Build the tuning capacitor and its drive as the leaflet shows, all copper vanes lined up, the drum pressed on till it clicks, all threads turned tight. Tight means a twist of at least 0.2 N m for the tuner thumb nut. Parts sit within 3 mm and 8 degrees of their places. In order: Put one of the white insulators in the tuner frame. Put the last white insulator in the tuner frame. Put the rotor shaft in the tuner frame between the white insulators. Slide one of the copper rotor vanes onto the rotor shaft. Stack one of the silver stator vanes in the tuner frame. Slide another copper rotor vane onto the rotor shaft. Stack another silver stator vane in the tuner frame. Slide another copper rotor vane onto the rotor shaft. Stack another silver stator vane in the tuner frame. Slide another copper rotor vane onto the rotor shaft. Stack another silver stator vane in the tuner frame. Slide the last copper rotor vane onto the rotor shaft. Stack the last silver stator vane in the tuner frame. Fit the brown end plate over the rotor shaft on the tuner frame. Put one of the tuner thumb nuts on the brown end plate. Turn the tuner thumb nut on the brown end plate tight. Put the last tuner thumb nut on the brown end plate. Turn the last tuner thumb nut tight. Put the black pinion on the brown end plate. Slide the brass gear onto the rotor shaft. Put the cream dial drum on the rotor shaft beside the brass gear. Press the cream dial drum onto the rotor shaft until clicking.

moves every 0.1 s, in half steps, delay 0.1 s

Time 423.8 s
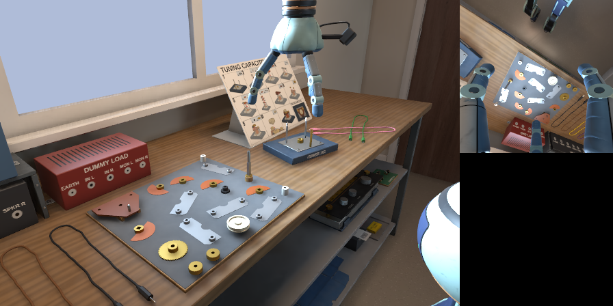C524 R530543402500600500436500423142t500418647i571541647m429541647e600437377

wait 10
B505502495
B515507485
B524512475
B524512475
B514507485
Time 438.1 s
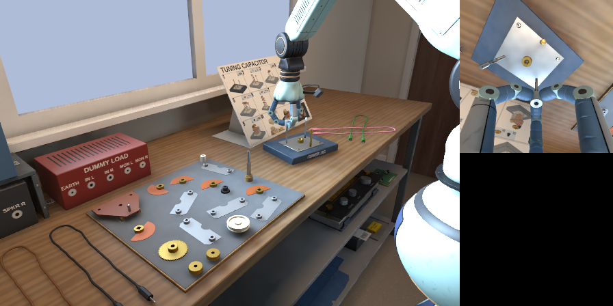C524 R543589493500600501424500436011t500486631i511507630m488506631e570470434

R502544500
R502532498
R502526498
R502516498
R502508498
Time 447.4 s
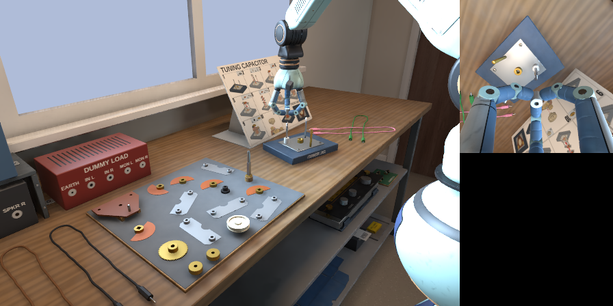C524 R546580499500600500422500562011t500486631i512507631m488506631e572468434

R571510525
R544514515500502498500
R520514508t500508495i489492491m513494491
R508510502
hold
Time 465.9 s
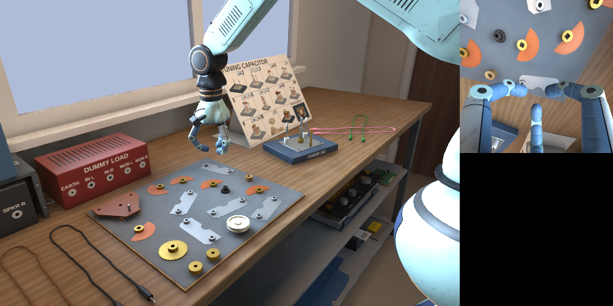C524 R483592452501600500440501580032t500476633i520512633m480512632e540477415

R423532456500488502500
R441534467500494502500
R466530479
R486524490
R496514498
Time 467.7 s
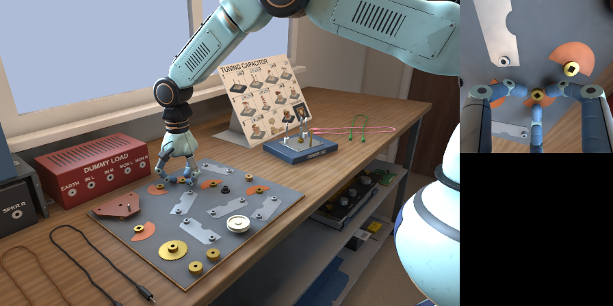C524 R464607440500600500430500571032t500476633i520512633m480512632e527494411

hold
hold
Rt500506500i496498501m504498501
hold
Rt500505500
Rt500504500i496498500m504498500
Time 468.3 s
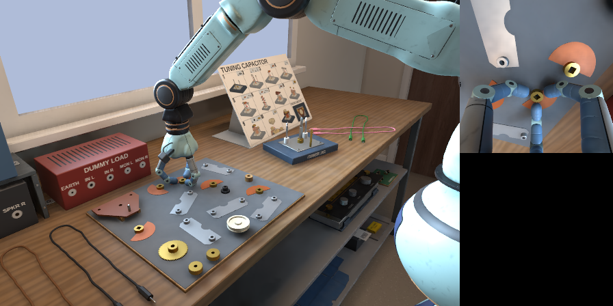C524 R464608440500600500430500571025t500480633i518510632m482510632e527495411

Rt500503500i496498500m504497500
Rt500503500i496498500m504497500
Rt500499500i501500500m504498500
Rt500501498i498498498m502499498
Rt500506496i492495495m507496495
Rt500510494i486493491m511494491
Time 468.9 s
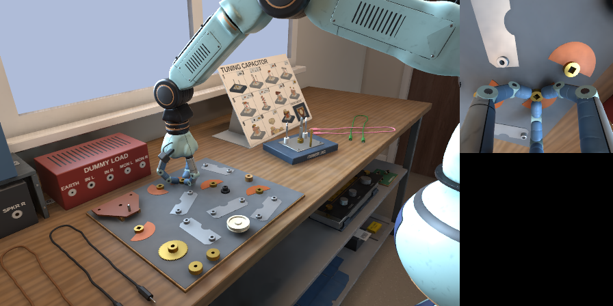C524 R464608440500600500430500571017t500483633i515508632m487507632e527495411

Rt500510494i486493491m512493491
hold
hold
R500490500
R504478502
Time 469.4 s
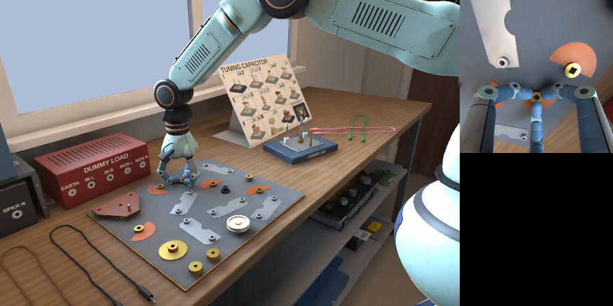C524 R464608440500600500430500571014t500485632i514508631m487507631e527495411

R518462512500502500500
R538454523500506500500t500506497i491494494m508496495
R565454539500516500500
R585460552500528500500
R597464560500542498500
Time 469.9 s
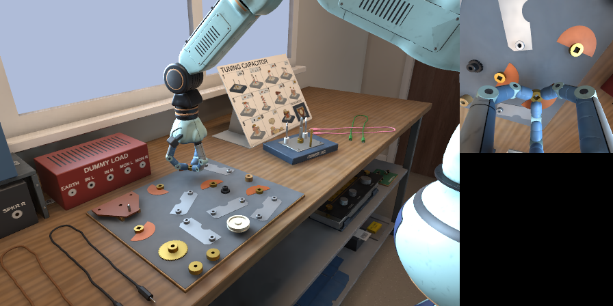C524 R473599445500600500434500575014t500484632i514508632m487507631e533485412

R599468558500554498500t500506496m509495494
R603468560500562500500t500507495i489493492m510495493
R603466560500566500500t500508495i488492491m512494492
R603466562500566498500t500509494m512494491
R599468560500564498500
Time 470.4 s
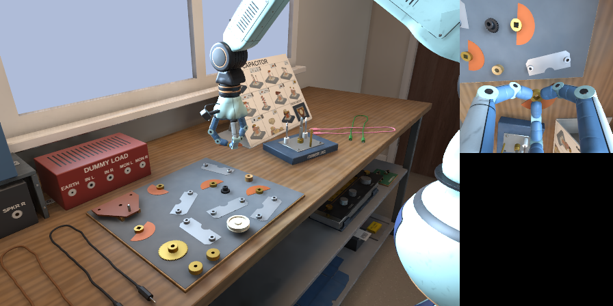C524 R500589461499600500480500598014t500485632i514508632m487507631e550470419

R599468560500566498500i487492490
R599468560500566498500
R603470560500564498500
R601472558500560498500
R599476558500552498500
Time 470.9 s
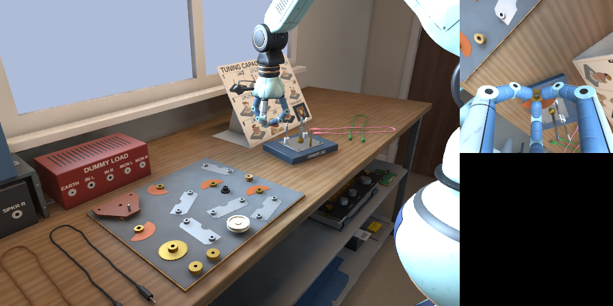C524 R529581478499600500542501591014t500485632i514508632m488507631e565463424

R597482558502542498500
R585494550502528498500
R567504539500516498500
R541512525
R518514512
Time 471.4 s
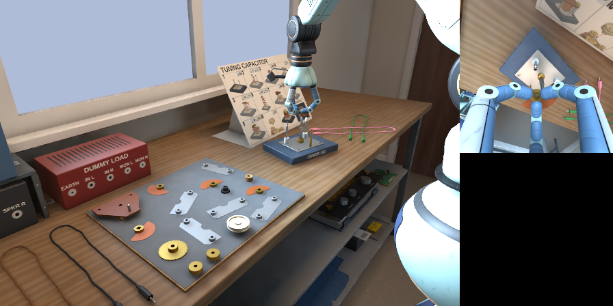C524 R553577492500600500570500571014t500485632i514508632m488507631e576462429

R508510504
R502506500
hold
hold
hold
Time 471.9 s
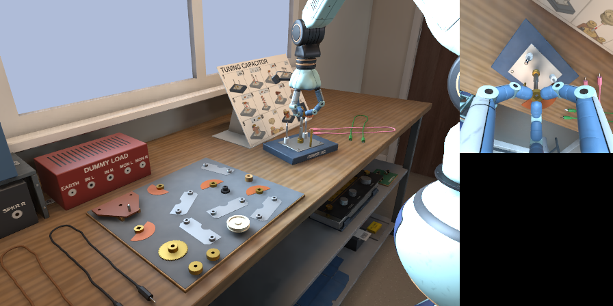C524 R555580494501600500570500571014t500485632i514508632m488507631e577463431

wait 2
R500502500
R498504500
R498506498
R500506498
R500508500
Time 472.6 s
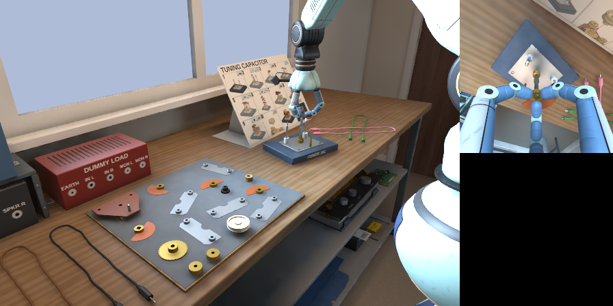C524 R555581494501600500570500571014t500485632i514508632m488507631e577464431

R500510500
R500510500
R500510500
R500510500
R500510500
